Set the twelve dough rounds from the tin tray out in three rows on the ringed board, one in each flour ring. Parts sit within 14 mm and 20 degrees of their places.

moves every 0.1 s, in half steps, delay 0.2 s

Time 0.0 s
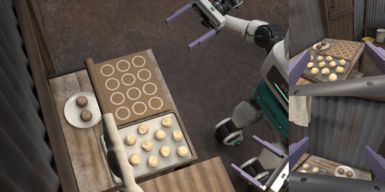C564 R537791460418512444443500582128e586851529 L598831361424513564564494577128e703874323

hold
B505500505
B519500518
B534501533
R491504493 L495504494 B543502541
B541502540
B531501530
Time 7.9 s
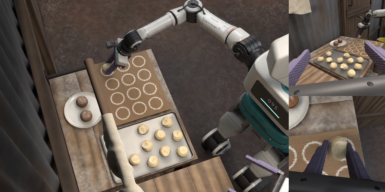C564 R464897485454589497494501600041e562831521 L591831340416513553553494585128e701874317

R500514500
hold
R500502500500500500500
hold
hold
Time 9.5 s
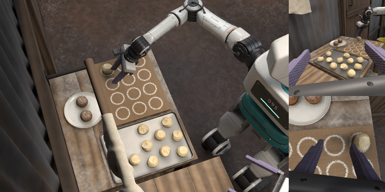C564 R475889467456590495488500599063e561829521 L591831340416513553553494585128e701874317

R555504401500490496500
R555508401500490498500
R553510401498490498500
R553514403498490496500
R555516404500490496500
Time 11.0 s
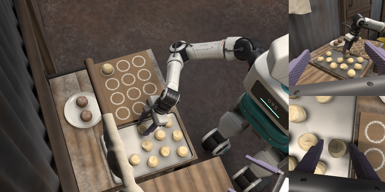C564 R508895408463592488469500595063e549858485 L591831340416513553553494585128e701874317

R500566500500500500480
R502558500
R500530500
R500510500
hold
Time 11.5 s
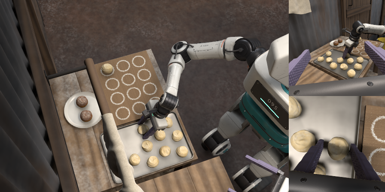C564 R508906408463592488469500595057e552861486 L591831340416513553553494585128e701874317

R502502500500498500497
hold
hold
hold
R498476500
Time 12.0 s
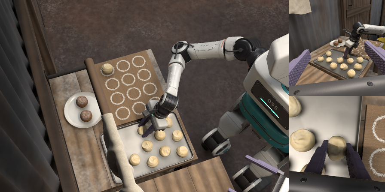C564 R508907408463592488469500595041e552861487 L591831340416513553553494585128e701874317

R498450504
R493430520500502500500
R491426532
R493452524
hold
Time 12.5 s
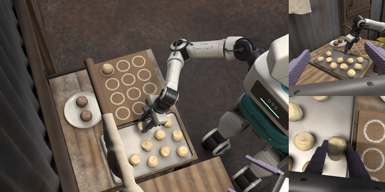C564 R507895410463592488469500595041e550858487 L591831340416513553553494585128e701874317

R498498500
hold
R500500500
R498500506
R491500532500504500500
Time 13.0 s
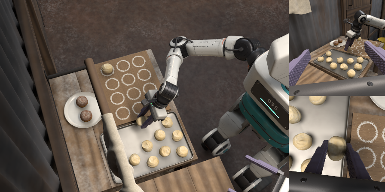C564 R507891412463592488469500595040e549856489 L591831340416513553553494585128e701874317

R482500562500508500500
R476500583500510500500
R473498595500510502500
R471498599500512502500
R471498599500512502500
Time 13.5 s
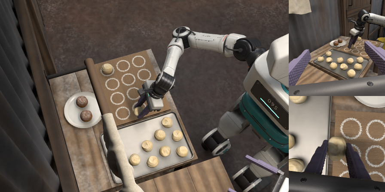C564 R502891427462592490475500597040e552851499 L591831340416513553553494585128e701874317

R471498599500512500500
R471498599500512500500
R473498593500512502500
R476498585502510502500e517334524
R474496587502510500500e518364503
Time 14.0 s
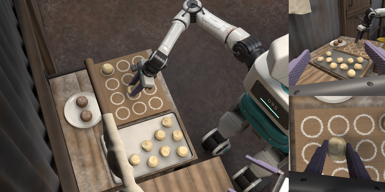C564 R494891454460591494486501599040e561830521 L591831340416513553553494585128e701874317

R469496599500512502500e524400499
R471504603500512502500
R471510601500514502500
R475530589500512500500
R478548575500508500500
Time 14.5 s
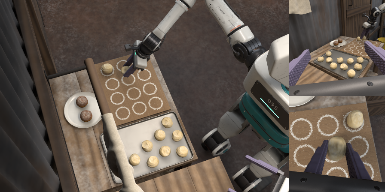C564 R487892480458591499497500600040e566796523 L591831340416513553553494585128e701874317

R487556550
R495550524502502500523
R500534508
R498514502
R500506500
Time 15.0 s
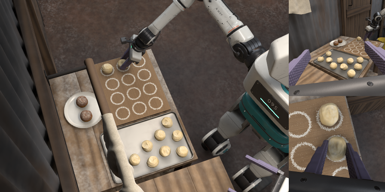C564 R483904495458591501502500600040e566800524 L591831340416513553553494585128e701874317

hold
hold
hold
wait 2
R502474496
R506448490
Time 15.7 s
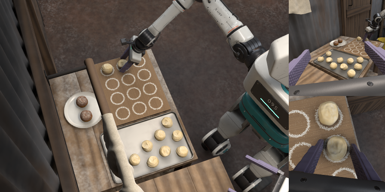C564 R482905495458591501503500600063e565801524 L591831340416513553553494585128e701874317

R519434471500496500500
R533436451500492498500
R546456433500490496500
R554476421500488496500
R556490418500486496500
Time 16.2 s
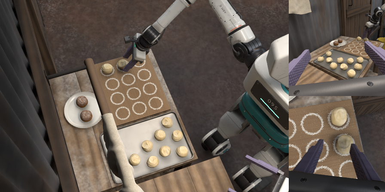C564 R488891487458591500499499600063e569791523 L591831340416513553553494585128e701874317

R558496416500486496500
R558500414500488496500e484518498
R558500414500488496500e478530497
R558504414500486496500
R556508418500486496500
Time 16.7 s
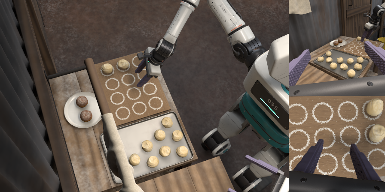C564 R504889464461592496487499599063e567791522 L591831340416513553553494585128e701874317

R544508433498490496500
R531506453498492498500
R527506461500494498500e498650496
R527508461500494498500e497638478
R538510443500492498500e485618454
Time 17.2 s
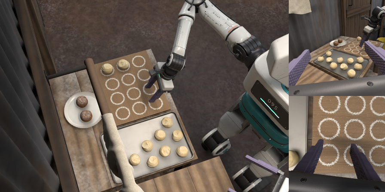C564 R516890446464593492477499597063e562816523 L591831340416513553553494585128e701874317

R552514425502488496500
R556514416500486496500
R556516418500488498500
R548514429500492498500e476548429
R538510443500494498500e473514447
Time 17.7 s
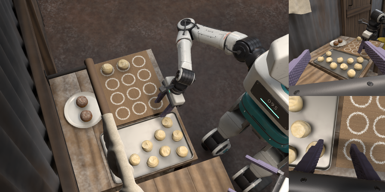C564 R529893427468594489467500594063e557849509 L591831340416513553553494585128e701874317

R523506467e483500472
hold
hold
hold
R500500500
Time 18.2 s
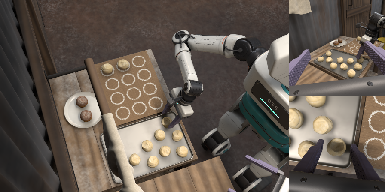C564 R536895417469594488464500593063e552855497 L591831340416513553553494585128e701874317

R500514500
R500550500
R500568500500498500481
R500548500
R500522500
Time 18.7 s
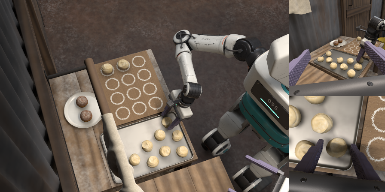C564 R536900417469594488464500593063e554856498 L591831340416513553553494585128e701874317

R500508500
R502502500500500500497
hold
R500500500
hold
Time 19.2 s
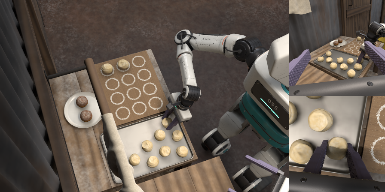C564 R536907417469594488463500593043e556857499 L591831340416513553553494585128e701874317

hold
R500476500
R498448502
R491430518
R489428532
R491454524
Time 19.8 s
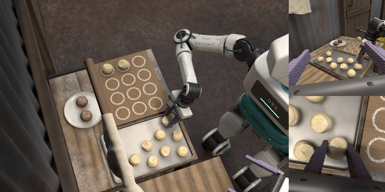C564 R536901417469594488463500593043e554856499 L591831340416513553553494585128e701874317

hold
hold
R500500500
hold
R491498520500504500500
R481498547500510502500
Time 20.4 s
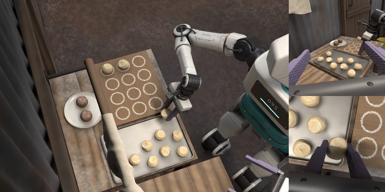C564 R534892422469594488463500593043e553850502 L591831340416513553553494585128e701874317

R470500573500514502500
R465500589500516502500
R463498593500518502500
R466496585500516502500
R466496585500514502500e539316527
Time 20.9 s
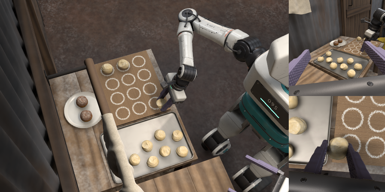C564 R529892434468594490471500596043e558835517 L591831340416513553553494585128e701874317

R463498591500516502500e546346509
R459496597498520502500
R461496599500518502500
R461496597500518504500
R461498597500518502500
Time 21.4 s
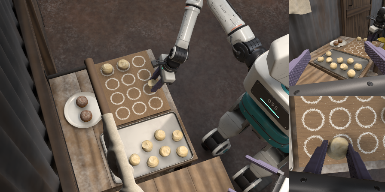C564 R518891461465593496488500599043e569792524 L591831340416513553553494585128e701874317

R461502597502518502500
R463508597502518502500
R465522589500516502500
R470542579500514502500
R478554559502510502500
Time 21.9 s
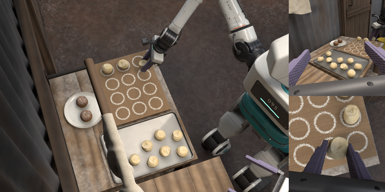C564 R508891486462593501504500600043e578782524 L591831340416513553553494585128e701874317

R487552534
R496540512502500500520
R498522502500500500500
R500508500
hold
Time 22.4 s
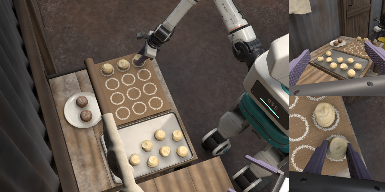C564 R502903502462592505513500599043e574789525 L591831340416513553553494585128e701874317

hold
hold
hold
hold
R498474496
R496448488
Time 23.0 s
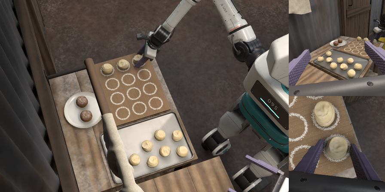C564 R502905502462592505513500599063e573789525 L591831340416513553553494585128e701874317

R493434464500496502500
R488436438500490502500e504480492
R480456415500486502500e486504494
R479480403500486502500
R477492397498486502500
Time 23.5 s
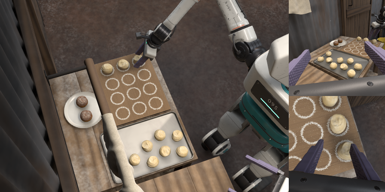C564 R500891492460592503508500600063e576784524 L591831340416513553553494585128e701874317

R477496395498484502500
R479498399500484502500
R479498405500486504500
R478498413498488504500e466664485
R480498415498488502500e465662459
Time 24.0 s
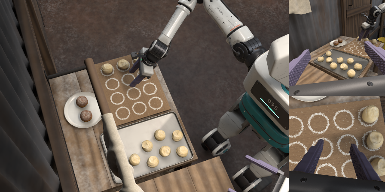C564 R495889466459591498495500600063e565802524 L591831340416513553553494585128e701874317

R481500409500488502500
R479502399500486504500
R479506395500486504500
R479508395500484504500
R479510395498484504500
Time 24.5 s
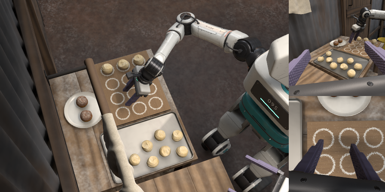C564 R488889438458590491481501598063e555840511 L591831340416513553553494585128e701874317

R479512395498486504500
R479512395498486504500
R479512397498484504500
R479512397498484504500
R479512397498484504500
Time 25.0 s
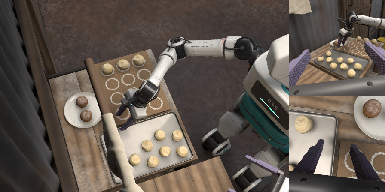C564 R483892409457589485467500594063e546852486 L591831340416513553553494585128e701874317

R481512405500486502500
R482510421498492502500
R488508444498496502500
R495504474
hold
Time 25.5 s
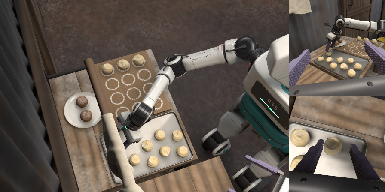C564 R478894384458588480457500590063e542853463 L591831340416513553553494585128e701874317

hold
hold
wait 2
R500502502
hold
hold
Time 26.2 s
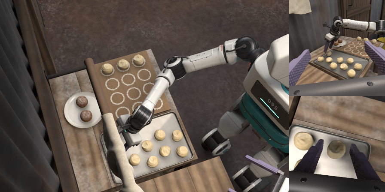C564 R477895383458588479456500590063e542852460 L591831340416513553553494585128e701874317

hold
R500538502
R498572502500500500480
R498562502
R500528500
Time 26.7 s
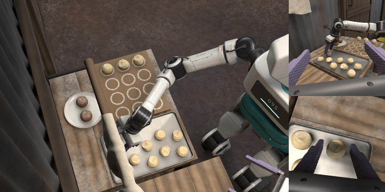C564 R477898383458588479456500590063e543853461 L591831340416513553553494585128e701874317

R502510498
hold
R500502500
hold
hold
hold
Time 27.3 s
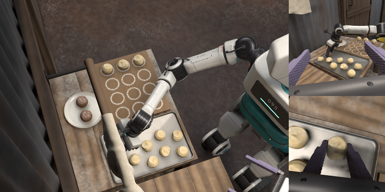C564 R477907383458588479456500590043e544856461 L591831340416513553553494585128e701874317

R500476500
R500448504
R497428520
R497426534
R497452524
R500484508500500500500
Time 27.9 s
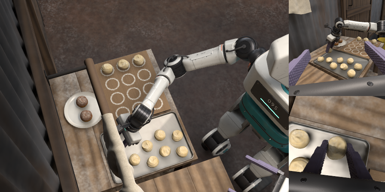C564 R477895386457588479456500590043e542853463 L591831340416513553553494585128e701874317

hold
hold
R497500534500504500500
R494500568500506500500
R491500594500508498500
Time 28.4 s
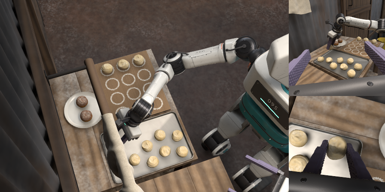C564 R477891389457588479456500590043e541851465 L591831340416513553553494585128e701874317

R491498606500510498500
R491498610500512498500e518494581
R493498610502512498500
R493500610502512498500
R491498610500512498500
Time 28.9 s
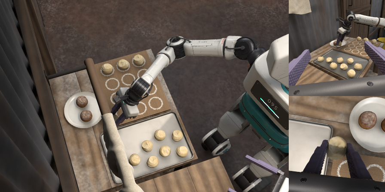C564 R474891416456588483465501594043e545850485 L591831340416513553553494585128e701874317

R491498612500510498500
R491500610502510498500
R491504610502512498500
R491512608502512498500
R493530600502510498500
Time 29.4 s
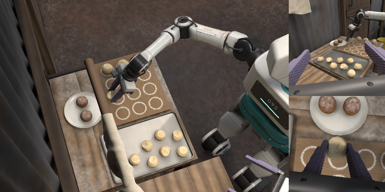C564 R472891447456589488475500597043e552842507 L591831340416513553553494585128e701874317

R494550584500508498500
R496556554
R499550526500502500520
R500534508
R500516502
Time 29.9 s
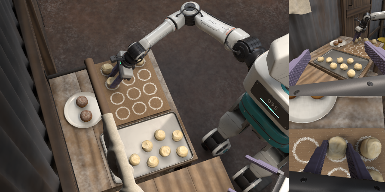C564 R470902468457590492482501598043e559832519 L591831340416513553553494585128e701874317

hold
hold
hold
R500500498
hold
hold
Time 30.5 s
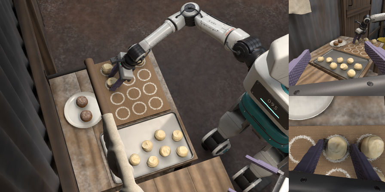C564 R470905469457590492482500598063e559833519 L591831340416513553553494585128e701874317

hold
R504474496
R508446490
R525432471500496500500
R543436449502492498500
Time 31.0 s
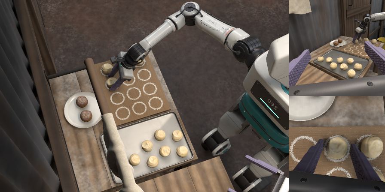C564 R471903468457590492482500598063e559832519 L591831340416513553553494585128e701874317

R556456434502492496500
R564478424500490496500
R568492418500490496500
R570496418500490496500
R570500418500490496500
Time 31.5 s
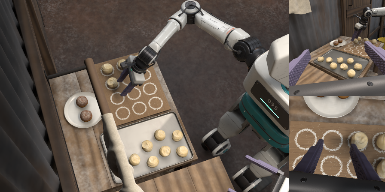C564 R485889452459590490475500597063e558830519 L591831340416513553553494585128e701874317

R570504418502490496500
R568508418502490496500
R568512418500490496500
R568514418500490496500
R570516418500488496500
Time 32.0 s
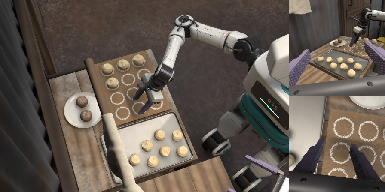C564 R504890429462592487466499594063e554843508 L591831340416513553553494585128e701874317

R568518420500488496500
R566518422500490498500
R558514434500494498500
R543510449500496498500e487508454
R523506473e489492478
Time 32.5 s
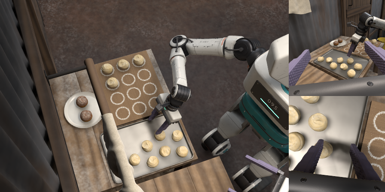C564 R523894407466593484457500590063e549855490 L591831340416513553553494585128e701874317

R506502492
hold
R500500500
R500506500
R500538500
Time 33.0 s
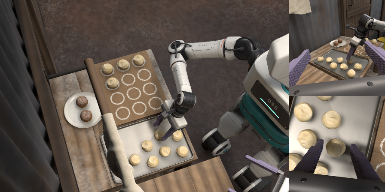C564 R527895402467593484456500590063e548856484 L591831340416513553553494585128e701874317

R500568500500500500481
R502558500
R502530500
R500510500
hold
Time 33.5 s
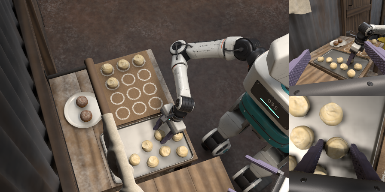C564 R527906402467593484456500590063e550859486 L591831340416513553553494585128e701874317

hold
R500500500500498500497
hold
hold
hold
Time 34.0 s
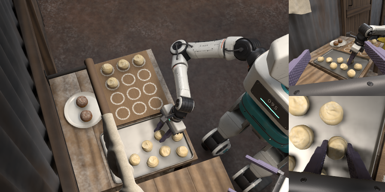C564 R527907402467593484455500590042e551859487 L591831340416513553553494585128e701874317

hold
R500474498
R498448502500502500500
R492430516
R485428530
R489452524
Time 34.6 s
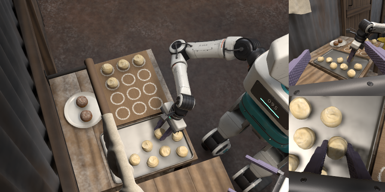C564 R527900402467593484456500590042e549858486 L591831340416513553553494585128e701874317

hold
hold
R498500500
hold
hold
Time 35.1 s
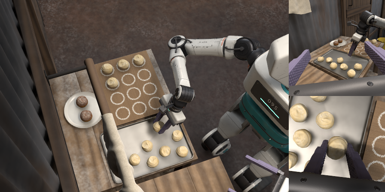C564 R525891406467593484456500590042e547853488 L591831340416513553553494585128e701874317

R485500528500504500500
R470500559500508500500
R460500581500510500500
R453498591500512502500
R451498595500514502500
R453498597500514502500
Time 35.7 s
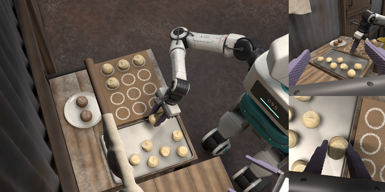C564 R519891417466593485461500592042e550848499 L591831340416513553553494585128e701874317

R451498597500514502500
R451496597500514502500
R451496595500514502500
R451498595500514502500
R451504597500514502500
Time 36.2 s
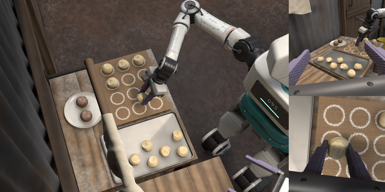C564 R507891441463592489472500596042e559826520 L591831340416513553553494585128e701874317

R453514595500514502500
R458532585500512502500
R466550571500510502500
R479556545
R491550520500502500521
